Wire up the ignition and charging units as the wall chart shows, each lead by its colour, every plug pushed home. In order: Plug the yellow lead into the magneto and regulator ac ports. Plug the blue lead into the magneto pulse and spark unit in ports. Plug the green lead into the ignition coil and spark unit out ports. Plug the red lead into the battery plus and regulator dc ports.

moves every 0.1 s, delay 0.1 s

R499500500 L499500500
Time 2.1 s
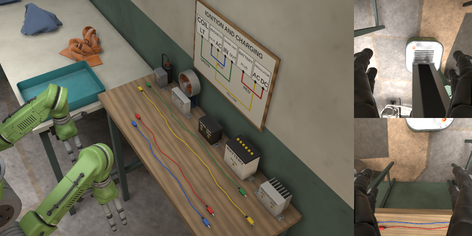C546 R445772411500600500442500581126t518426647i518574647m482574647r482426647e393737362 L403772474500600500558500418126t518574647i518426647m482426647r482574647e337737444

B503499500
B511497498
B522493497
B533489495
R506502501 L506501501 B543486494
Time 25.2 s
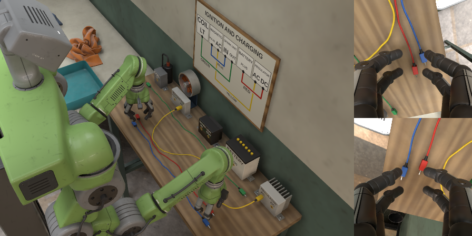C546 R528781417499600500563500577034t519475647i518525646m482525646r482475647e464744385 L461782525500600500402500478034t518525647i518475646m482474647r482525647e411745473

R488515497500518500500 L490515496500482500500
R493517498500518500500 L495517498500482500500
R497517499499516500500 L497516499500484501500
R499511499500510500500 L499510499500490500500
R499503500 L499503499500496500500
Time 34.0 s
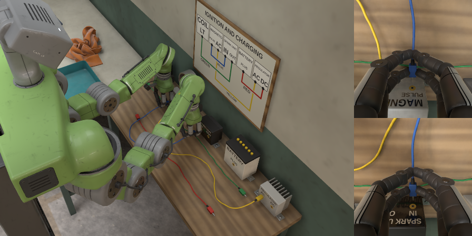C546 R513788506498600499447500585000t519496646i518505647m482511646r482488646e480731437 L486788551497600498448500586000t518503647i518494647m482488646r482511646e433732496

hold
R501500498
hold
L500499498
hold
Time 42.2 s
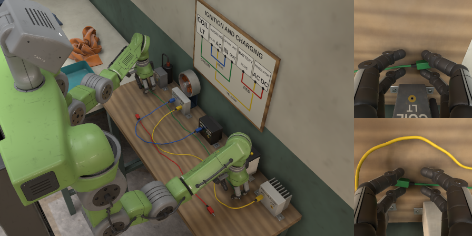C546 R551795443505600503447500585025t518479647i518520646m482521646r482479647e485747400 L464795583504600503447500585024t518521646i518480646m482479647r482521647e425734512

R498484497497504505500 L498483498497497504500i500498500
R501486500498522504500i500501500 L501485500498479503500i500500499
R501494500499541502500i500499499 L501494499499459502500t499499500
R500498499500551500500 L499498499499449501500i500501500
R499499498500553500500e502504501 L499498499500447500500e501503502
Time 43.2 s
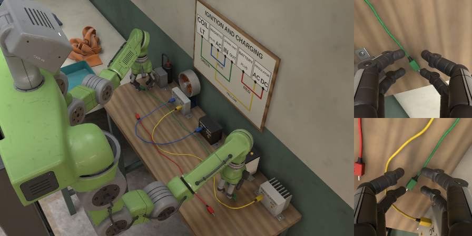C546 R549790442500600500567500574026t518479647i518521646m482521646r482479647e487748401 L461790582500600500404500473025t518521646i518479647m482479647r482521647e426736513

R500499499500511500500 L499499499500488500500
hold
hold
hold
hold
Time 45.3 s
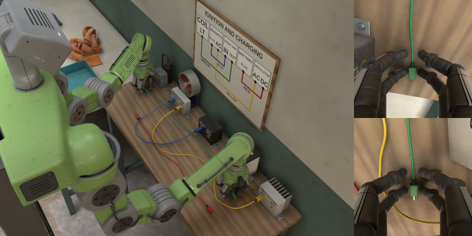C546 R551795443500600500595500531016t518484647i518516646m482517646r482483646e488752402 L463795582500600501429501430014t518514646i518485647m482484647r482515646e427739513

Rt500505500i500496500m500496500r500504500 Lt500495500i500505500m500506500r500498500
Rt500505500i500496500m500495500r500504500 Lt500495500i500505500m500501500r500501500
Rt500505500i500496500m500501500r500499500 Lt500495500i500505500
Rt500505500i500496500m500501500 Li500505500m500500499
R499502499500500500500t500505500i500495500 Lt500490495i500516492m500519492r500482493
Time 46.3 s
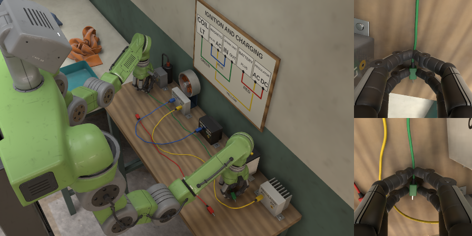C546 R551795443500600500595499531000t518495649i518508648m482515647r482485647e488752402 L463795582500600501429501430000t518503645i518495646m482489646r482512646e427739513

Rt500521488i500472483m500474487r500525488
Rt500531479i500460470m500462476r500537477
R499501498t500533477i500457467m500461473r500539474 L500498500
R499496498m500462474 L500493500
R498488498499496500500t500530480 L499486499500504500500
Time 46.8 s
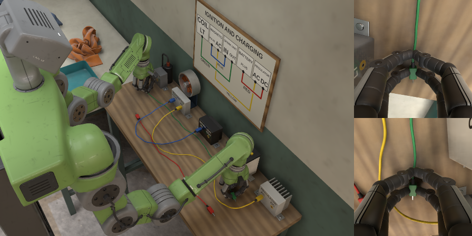C546 R551795443500600500595500531000t518498647i518506647m482511645r482488646e488752402 L463795582500600500429500430000t518504645i518494646m482489646r482512646e427739513

R497481497500489500500 L497481497500510500500
R496479497500484500500 L495479496500516500500
R495481496500482500500t500530479 L495480496500518500500
R496487497500485500500 L497486497500515500500
R499494498 L499493499
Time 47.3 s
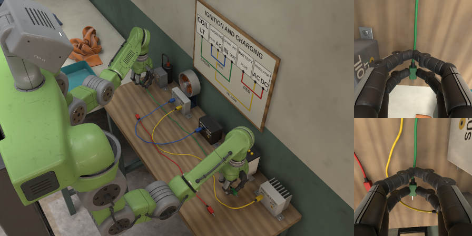C546 R549787442501600500587500550000t518498647i518507647m482511645r482488646e487748402 L462787581501600501416501446000t518504645i518494646m482489646r482512646e426736513

L500498499
hold
hold
R499499499500500500500
R496498500500498500500 L499498498500503500500
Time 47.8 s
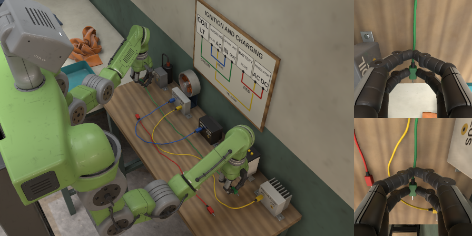C546 R549785442500600500583500555000t518498647i518507647m482511645r482488646e488747402 L462785581500600500413500451000t518504645i518494646m482489646r482512646e426735513

R489495506500491500500e495493502 L498498498500509500500e501500501
R483493512500484500500 L498498498500515500500
R481492516500482500500 L498497498500518500500
R481494518500481501500 L497498498500519500500
R482495519500481501500 L498497498501519500500
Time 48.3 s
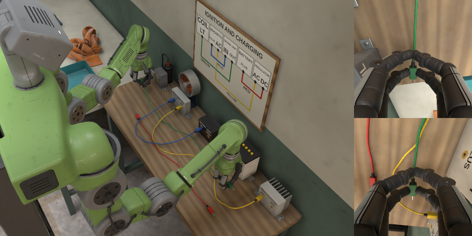C546 R543783447500600500571500570000t519498647i518507647m482511645r482488646e484744402 L461785581500600500405500469000t518504645i518494646m482489646r482512646e426735513

R483496519500481500500 L498497498501518500500
R484496520500482500500 L498496498500518500500
R484497521501482501500 L498497498500518500500
R485498522501481501500 L499498498500518500500
R485499521500481501500 L500499499500518500500
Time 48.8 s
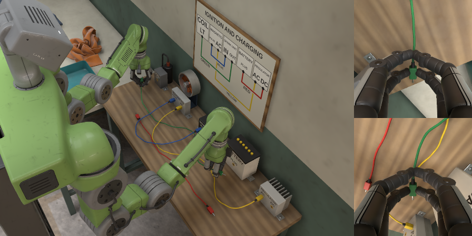C546 R534781458500600499543501590000t519498647i518507647m482511645r482488646e482742407 L460784580501600501400501503000t518504645i518494646m482489646r482512646e425734512

R486499521500481500500 L501500499500518500500
R486499522501481500500 L501501500501518500500
R486499522501481500500 L501501500501518500500
R486499521501482501500 L501501499500518500500
R485500521501482501500 L501500499500519500500
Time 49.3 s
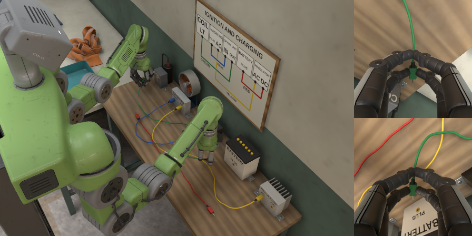C546 R527781470500600499509501600000t519498647i518507647m482511645r482488646e480740413 L461784581501600501407500536000t518504645i518494646m482489646r482512646e425733512

R486500522500481500500 L501500500501519500500
R486499522500481500500 L501500500501518500500
R487500522501482500500 L501501499500518500500
R488502522501482500500 L501501499500518500500
R491504522501481500500 L502501500500518500500
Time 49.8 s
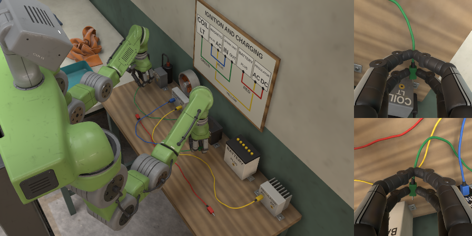C546 R519781483499600499475501597000t519498647i518507647m482511645r482488646e479737420 L462785581501600501424500565000t518504645i518494646m482489646r482512646e426732512

R496507522501481501500 L502501500501518500500
R501511520501483500500 L502501500501516500500
R506512515501488500500 L504504501500512500500
R508511509501493500500 L505505502500507499500
R506506503
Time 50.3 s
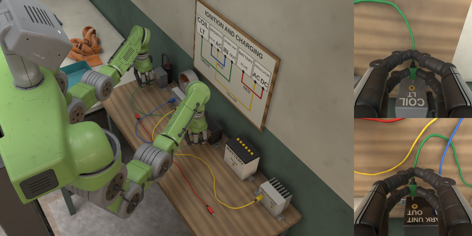C546 R518786494498600498446501584000t519498647i518507648m482511645r482488645e481735429 L463787582501600501447500585000t518504645i518494646m482489646r482512646e427731513

Re501493500 Le502490502
L499498498
hold
L500499498500501500500
L500499499
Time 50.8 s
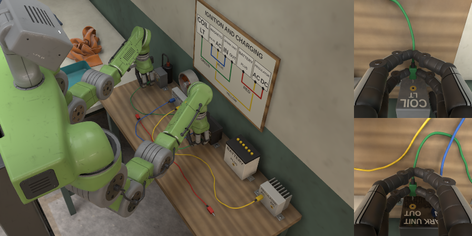C546 R519788495499600499444500583000t519498647i518507648m482511645r482488646e482733429 L464788583502600501449500586000t518504645i518494646m482489646r482512646e427730514

L500499499
hold
hold
R502498500 L502498500501499500500
R505497501501500499500 L505497502
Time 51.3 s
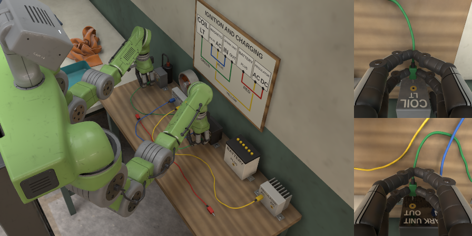C546 R520788496499600499444500583000t519498647i518507648m482511645r482488645e482733429 L464788583502600500450500586000t518504645i518494646m482489646r482512646e427730514

R507497502e502500502 L507498503e505489505
R506499502e505496505 L506499503e504492504
R505499502e503496504 L505498503e504494505
R504499502e505496505 L504499501e504497504
R505498502e505496506 L505498501501500499500e504497504
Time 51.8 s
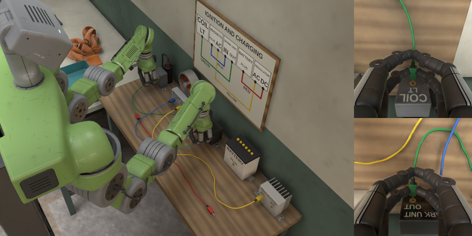C546 R523788497499600499444500583000t519498647i518507648m482511645r482488645e484732431 L467788585501600501449500586000t518504645i518494646m482489646r482512646e429727516

R505499501e505495506 L505498501
R506499502 L506498503
R508499504 L508499504
R509499505 L509499504
R510499505 L510498505
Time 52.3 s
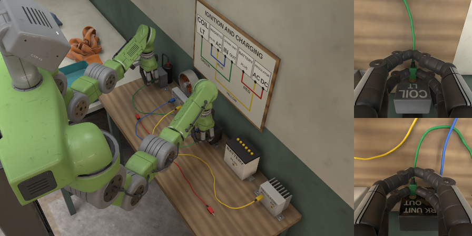C546 R525788499499600499444500583000t519498647i518507648m482511645r482488646e486730433 L469788586502600501449500586000t518504645i518494646m482489646r482512646e431726518

R511499505 L510498505
R510499505 L510499505
R509499504 L508498504
L508498504
R505499502 L505498502
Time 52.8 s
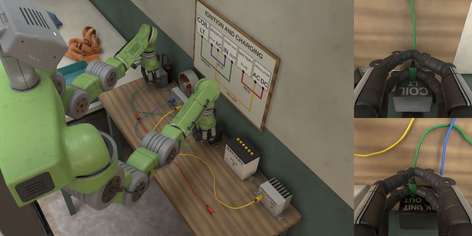C546 R526788500498600499444500583000t519498647i518507648m482511645r482488646e488728435 L470788587502600501449500586000t518504645i518494646m482489646r482512646e433724520

R502499500 L501498500
R500499499 L499498499
R499499498 L498498498
hold
L501498499
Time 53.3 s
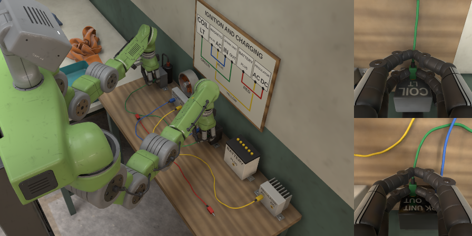C546 R526788499499600499444500583000t519498647i518507648m482511645r482488645e486730434 L470788587502600502449500586000t518504645i518494646m482489646r482512646e431726518

R501498499
hold
hold
R501499499t500526482i500462472m500466478r500535478 L501498499500500500500t500478485i500533476m500537476r500463476
Rt500508493i500482488m500483491r500518491 Lt500494494i500514490m500519490r500481490
Rt500486499i500508498m500506500r500496500 Lt500514500i500490499m500495499r500504499
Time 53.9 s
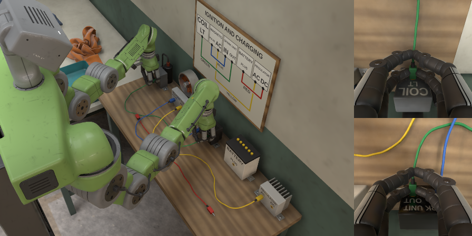C546 R526788499499600499444500583000t519498647i518507648m482511645r482488646e486730433 L470788587502600501449500586000t518504645i518494646m482489646r482512646e431726518

Rt500479500i500518499m500514501r500488501 Lt500520501i500480501m500486500r500513500
Rt499477501i500522501m500515501r500486501 Lt500520503i500478503m500485501r500514501
R498498498t500488501i500514501 L498498498t500510501i500487502m500488501r500511501
R491493493t500497500m500504500r500496500 L492493494m500496501r500504501
R485487487500501500500 L487488489500499500500
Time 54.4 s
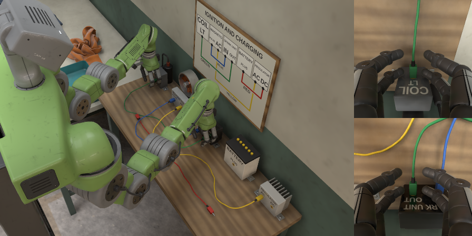C546 R526787499499600500444500583035t518474646i518525646m482525646r482475647e486730433 L471788587502600501449500586034t518525647i518476646m482475647r482525647e431725518

R483485481500505500500t500501500m500499500r500501500 L484486484500495500500m500501500r500499500
R484485476500511500500i500499500 L484486481500491500500
R489489472499516500500 L486488479499487500500
R495492469499518501500 L490491478499484501500
R500496469499518501500 L493495478499483501500
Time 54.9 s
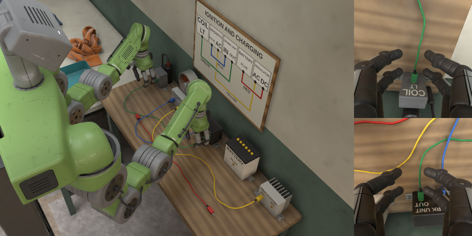C546 R519781490500600500456500590034t519475646i518525646m482525646r482475647e480734424 L463781579503600502439500579034t518525646i518475646m482475647r482526647e426729510

R503499469499519500500 L495497477499482501500
R505500468499519500500 L497498476499482500500
R504500468500519500500 L498499475499483500500
R504500468500519501500 L498500475499483501500
R504500468499519501500 L499499476499483501500
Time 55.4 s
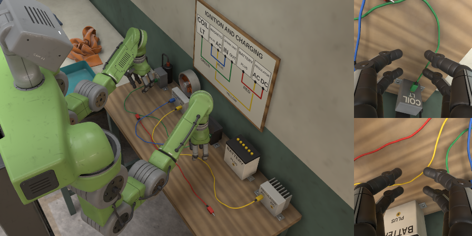C546 R520780474500600501489499599034t519475646i518525646m482525646r482475647e477739413 L461780568502600502417500556034t518525646i518475646m482475647r482526647e422733501

R505500469499518500500 L500499476499483500500
R505500469499518500500 L499500476499483500500
R505500469499518500500e498503491 L498500476499483500500e494503484
R504499469500519500500 L499499476499483500500
R504500469500519500500 L499500475499483500500
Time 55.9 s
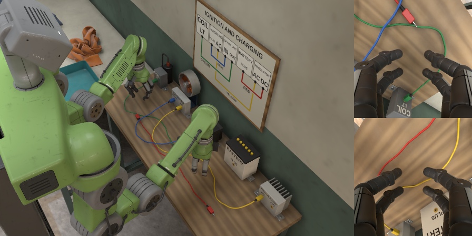C546 R523780457500600500524500597034t519475646i518525646m482525646r482475647e474742403 L461780555501600502404501527034t518525646i518475646m482475647r482526647e419737491

R504500469499518500500 L499500475499483501500
R505500469499518500500 L499500476500483501500
R504500469500518500500 L499501477500483500500
R504501469500518500500 L499503477499484500500
R504503470499519500500 L498506478499483500500
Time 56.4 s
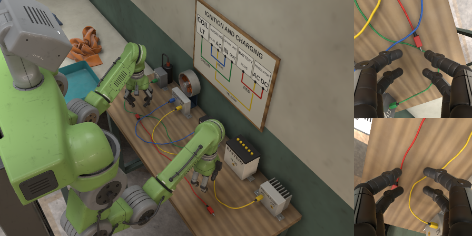C546 R526780441500600501555499583034t519475646i518525646m482525646r482475647e471745394 L461780543500600502400500495034t518525646i518475646m482475647r482525647e416740483

R504510473499519500500 L498512480499483500500
R503516477500518500500 L499516484499483500500
R501521485500517500500 L500518490499484500500
R501521492499514500500 L500518495499486500500
R500514497499508500500 L499512499500491500500
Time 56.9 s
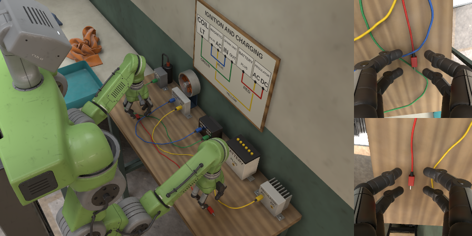C546 R528786428500600501580499560034t519475646i518525646m482525646r482475647e468751389 L460787534500600501406500465034t518525646i518475646m482475647r482525647e413747477

R499504499500503500500 L499504500
hold
R499499499
hold
hold
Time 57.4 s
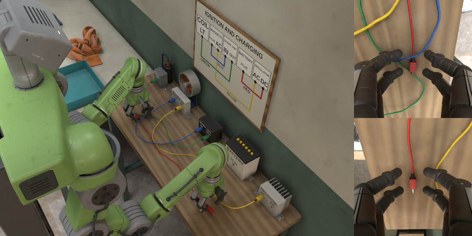C546 R528790428500600500584500554034t519475646i518525646m482525646r482475647e467754388 L460790533500600501410500457034t518525646i518475646m482475647r482525647e412749477

R499500500 L499500500
hold
R499500500
hold
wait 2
R499500499t500504500i500496500m500496500r500504500 L496496506t500496500i500505500m500505500r500495500
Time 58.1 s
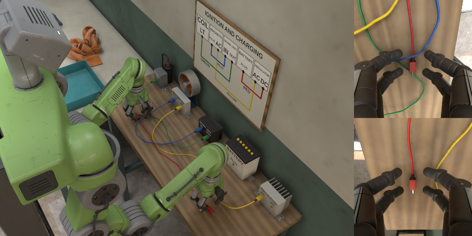C546 R528790428500600500584500554034t519475646i518525646m482525646r482475647e467754388 L460790533500600501410500457034t518525646i518475646m482475647r482525647e412749477

R499501499 L492495512
R499502499t500502499r500504499 L490499515t500496500m500505500r500495500
R499503499t500510497i500485495m500485495r500516495e499500499 L490505516t501500500i500501499m500502499r500498499
R499504499t500502500i500497500m500498500r500503500e497498499 L494509511t500494498i500510497m500511496r500489496
R498504499t500508498i500490497m500490497r500510497e497498499 L497511505500500500500t500499500i500501500m500501500r500499500
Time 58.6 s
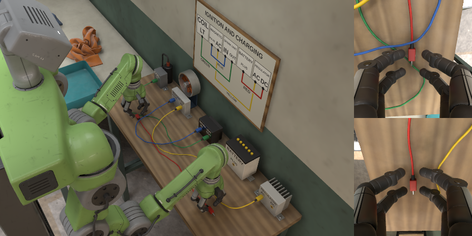C546 R528791428500600500584500554016t519483645i518515644m482515644r482485644e467754388 L456791540500600500410500457025t519521646i518480646m482480646r482520646e413748480

R499504498t500495502i500507503m500506503r500493503e498500499 L499509500t500497499i500505499m500505499r500495499
R499504498m500506502e499500499 L500505496t500490497i500513495m500514495r500486495
R499503499 L503501491t500501500i500500501m500500501r500500501
R499503499 L505500486t500503502i500494502m500493502r500507502
R499503499 L507500483t500506503i500489504m500489504
